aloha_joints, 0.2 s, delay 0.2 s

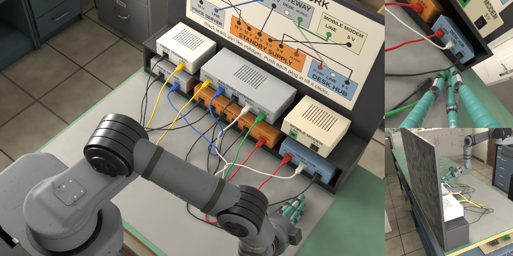R joints 2 69 100 78 83 82 -111, 599 -304 25, 94 3 -34, 34 1 94, 16. Torso joints 915. Base. Camera -143 -462 1257, 48 36 -80, 63 -77 4
[0.038, 1.207, 1.743, 1.354, 1.441, 1.434, -1.938, 0.13, 0.915, 0.000, 0.000, 0.000]

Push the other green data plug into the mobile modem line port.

[-0.017, 1.270, 1.608, 1.490, 1.431, 1.434, -1.939, 0.00, 0.915, 0.000, 0.000, 0.000]
